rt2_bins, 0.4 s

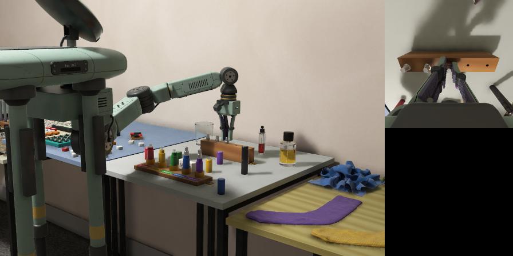R 817 -147 92, 0 0 -100, -9 -100 0, 11. Base. Camera -848 -1199 512, 79 58 -19, 60 -80 0

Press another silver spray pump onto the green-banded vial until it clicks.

0 128 128 144 128 128 128 255 128 128 128
